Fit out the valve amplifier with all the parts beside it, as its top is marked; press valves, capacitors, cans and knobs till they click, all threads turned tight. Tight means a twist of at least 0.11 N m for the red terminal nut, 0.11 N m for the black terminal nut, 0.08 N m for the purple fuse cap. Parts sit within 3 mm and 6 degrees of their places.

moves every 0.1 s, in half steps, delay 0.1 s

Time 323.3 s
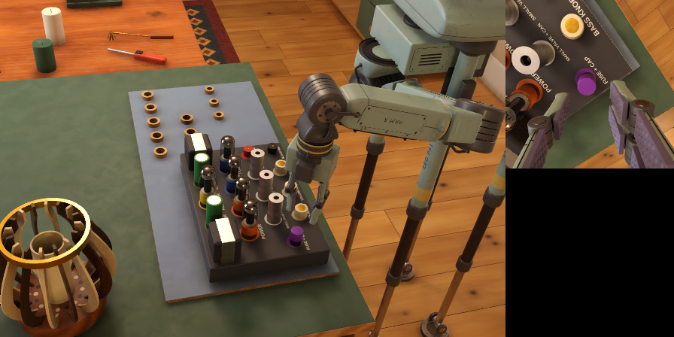C541 R537694453500600500592500460040e618664482

R530452507
R534466509
R534478509e520498509
R530488507e517504505
R521496505
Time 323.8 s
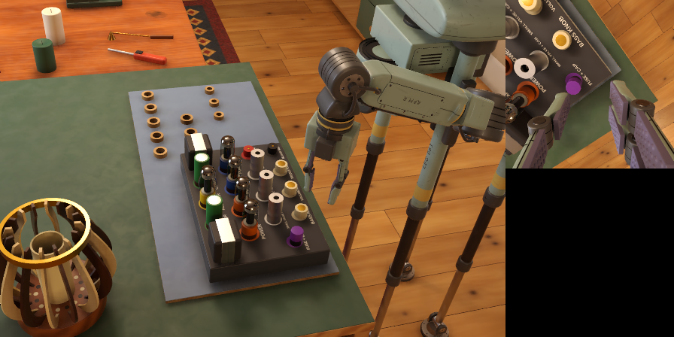C541 R545686455499600500592500460040e623661485

R517498503
hold
R502500502
hold
hold
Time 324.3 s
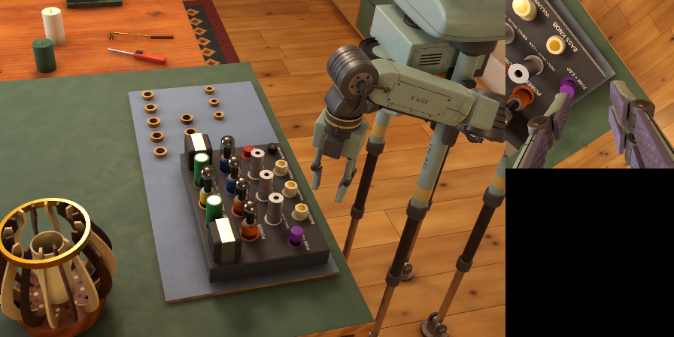C541 R547686456500600500592500460040e624662485

hold
hold
hold
hold
hold
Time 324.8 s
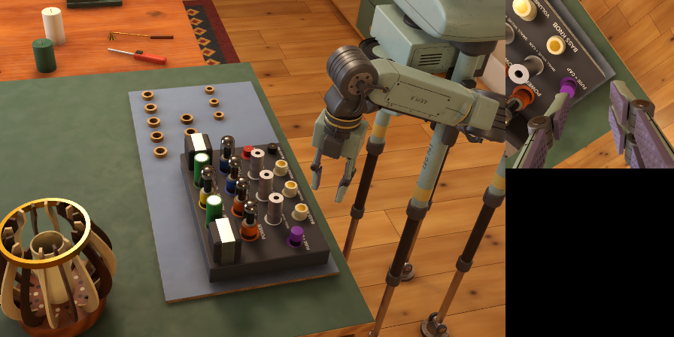C541 R547686456500600500592500460040e624662485

done
